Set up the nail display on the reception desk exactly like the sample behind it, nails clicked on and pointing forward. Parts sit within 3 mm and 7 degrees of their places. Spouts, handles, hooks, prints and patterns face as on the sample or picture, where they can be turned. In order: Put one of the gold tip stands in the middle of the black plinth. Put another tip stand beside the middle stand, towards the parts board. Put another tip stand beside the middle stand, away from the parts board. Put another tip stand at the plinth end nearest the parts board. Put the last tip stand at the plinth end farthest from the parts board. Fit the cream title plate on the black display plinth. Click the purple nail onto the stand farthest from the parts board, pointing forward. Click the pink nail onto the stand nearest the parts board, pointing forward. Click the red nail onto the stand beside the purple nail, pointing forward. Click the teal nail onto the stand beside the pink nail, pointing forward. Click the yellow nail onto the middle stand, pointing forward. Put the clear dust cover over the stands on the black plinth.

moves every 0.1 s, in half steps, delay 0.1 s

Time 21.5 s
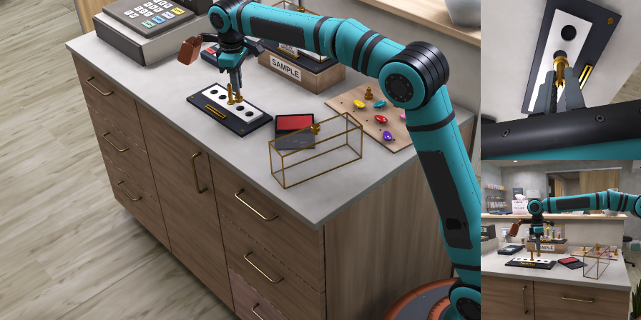C539 R472755646500600500468500405012

hold
R504496499
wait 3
R502508500
R502522500
R502534500
R502538498
R502532498
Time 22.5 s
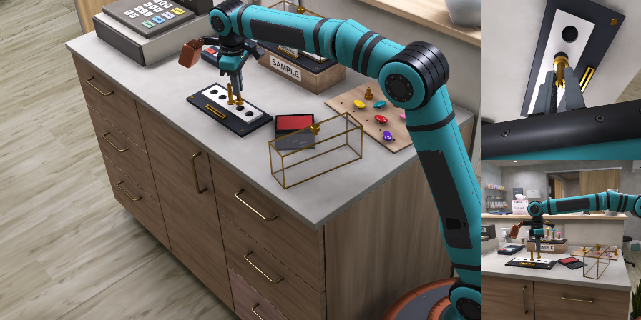C539 R472759646500600500468500405012

R502524498
R502514498
R502504498
hold
hold
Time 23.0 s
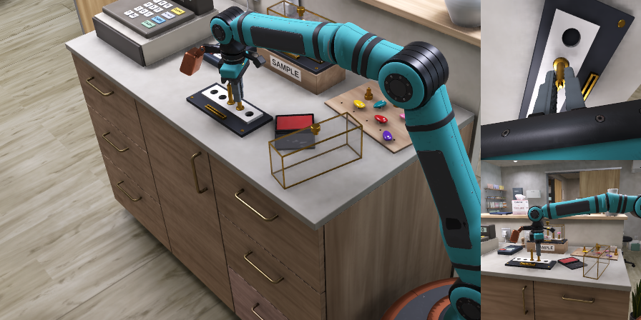C539 R472764646500600500468500405012

R502498498500500500510
hold
hold
hold
R504488499
R504472499
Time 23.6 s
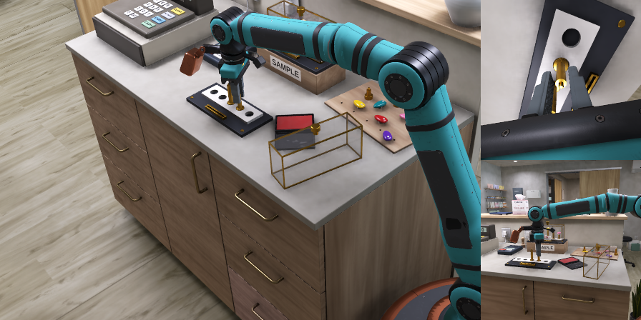C539 R472764646500600500468500405022

R521452497
R547438495
R581440491
R607456489
R624476488
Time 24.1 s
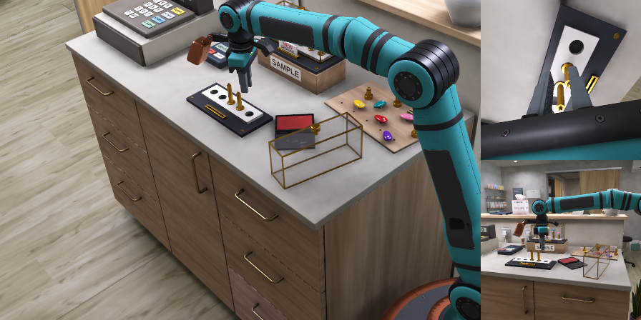C539 R481755646500600500467500405022

R633490489
R636496488500500500504
R636496488
R636496488
R634498487
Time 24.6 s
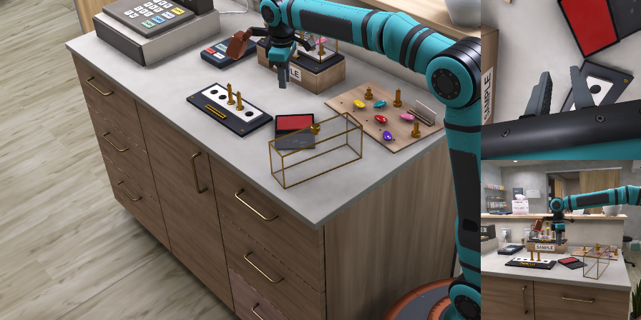C539 R509753644499600500468499405026

R634498487
R634498487
R636496488
R635496489
R635496489
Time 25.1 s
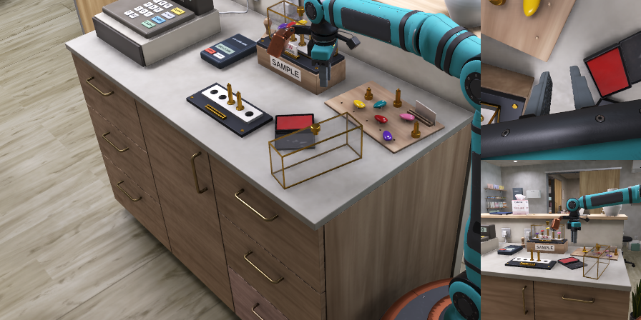C539 R537753641499600500468499405026

R635498489
R636498488
R634498487
R632500487
R629504489
